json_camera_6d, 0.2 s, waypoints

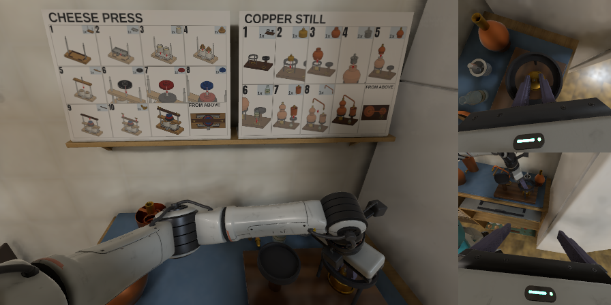R 405 271 34, -6 35 94, 100 -4 8, 128. L 285 290 508, 36 71 60, 52 38 -76, 23. Base. Head 37 26. Camera 1389, 0 -90 -44
{"right": {"position": [0.405, 0.271, 0.034], "rotation": [-0.065, -0.936, 0.346, 0.996, -0.041, 0.076], "gripper": 0.128}, "left": {"position": [0.285, 0.290, 0.508], "rotation": [0.776, -0.586, 0.233, 0.519, 0.383, -0.764], "gripper": 0.023}, "base": [0.000, 0.000, 0.000], "head": [0.649, 0.460]}

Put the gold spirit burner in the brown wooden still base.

{"right": {"position": [0.405, 0.271, 0.034], "rotation": [-0.065, -0.936, 0.346, 0.996, -0.041, 0.076], "gripper": 0.128}, "left": {"position": [0.281, 0.281, 0.501], "rotation": [0.775, -0.587, 0.233, 0.519, 0.383, -0.764], "gripper": 0.030}, "base": [0.000, 0.000, 0.000], "head": [0.648, 0.460]}
